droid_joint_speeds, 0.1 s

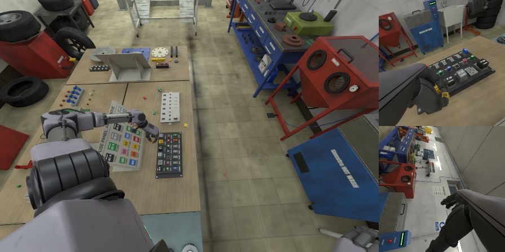R joints -11 52 135 154 46 -163, 509 -376 1269, 72 -62 -30, 67 53 52, 96, tips 15 -12 123, 26 105 124, 5 106 125, -16 106 122, -40 102 103. L joints -36 65 96 100 -48 -49, 215 476 943, -35 -14 -93, -75 63 18, 0, tips 14 -36 124, 21 -56 125, 5 -45 63, -12 -43 56, -28 -40 51. Torso joints 667. Base. Camera 201 51 1763, 31 38 -87, 78 -63 0

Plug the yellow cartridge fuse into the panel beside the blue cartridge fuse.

[0.00, -0.01, 0.00, 0.00, 0.00, -0.01, 0.00, 0.000, 0.000, 0.000, 0.000, 0.000, 0.000, 0.000, 0.000, 0.000, 0.000, 0.000, 0.000, 0.000, 0.000, 0.000, -0.38, 0.02, 0.83, -1.06, 0.60, 1.67, 1.00, 0.000, 0.000, 0.000, 0.000, 0.000, 0.000, 0.000, 0.000, 0.000, 0.000, 0.000, 0.000, 0.000, 0.000, 0.000, 0.000, 0.000, 0.000, 0.00]
